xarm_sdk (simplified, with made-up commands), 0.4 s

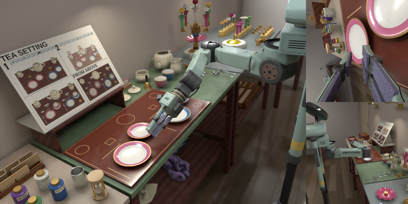R 581 428 78, 28 82 -50, -16 -47 -87, 19. Base. Camera 120 1090 643, 49 -72 -49, -85 -51 -9
arm.set_servo_cartesian([581.1, 428.2, 77.8, -120.0, 0.1, -19.0])
arm.set_gripper_position(135)
base.move(0.0, 0.0, 0.0)

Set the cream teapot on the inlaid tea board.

arm.set_servo_cartesian([610.1, 362.1, 106.6, -120.1, 0.2, -18.9])
arm.set_gripper_position(213)
base.move(-0.2, -0.1, 0.0)
